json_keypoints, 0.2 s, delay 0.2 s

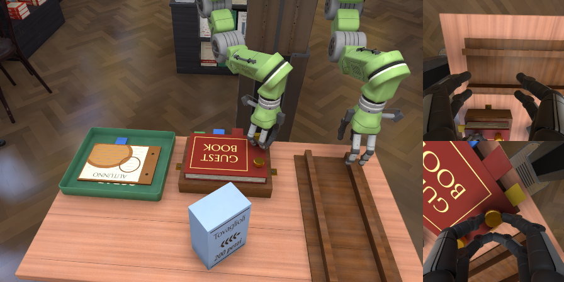R 389 -39 937, 0 0 -100, -83 56 0, 23, tips 19 -19 145, 18 19 145, -18 3 140, -18 -6 141. L 435 204 984, 0 -1 -100, 100 4 0, 79, tips 18 48 146, 18 -48 146, -18 -48 147, -18 48 146. Base. Camera 1095 -113 1609, -71 -9 -69, -12 99 0
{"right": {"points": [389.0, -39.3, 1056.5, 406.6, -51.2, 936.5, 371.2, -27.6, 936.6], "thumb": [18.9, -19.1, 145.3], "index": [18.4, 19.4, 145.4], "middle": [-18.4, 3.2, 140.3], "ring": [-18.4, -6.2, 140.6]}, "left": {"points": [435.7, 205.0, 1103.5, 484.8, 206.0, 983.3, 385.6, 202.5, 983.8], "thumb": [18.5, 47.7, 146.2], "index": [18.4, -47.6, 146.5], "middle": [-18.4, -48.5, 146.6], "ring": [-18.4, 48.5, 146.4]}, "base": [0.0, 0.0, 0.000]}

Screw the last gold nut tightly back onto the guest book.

{"right": {"points": [395.7, -53.0, 1056.0, 397.2, -67.1, 936.0, 395.0, -39.6, 936.0], "thumb": [18.0, 15.3, 125.6], "index": [18.4, -27.8, 114.4], "middle": [-18.4, -26.1, 119.4], "ring": [-18.4, 24.1, 119.8]}, "left": {"points": [435.5, 204.8, 1103.7, 484.6, 205.8, 983.5, 385.2, 202.3, 984.0], "thumb": [18.5, 47.8, 146.2], "index": [18.4, -47.9, 146.5], "middle": [-18.4, -48.4, 146.7], "ring": [-18.4, 48.6, 146.3]}, "base": [-0.1, -0.1, -0.001]}
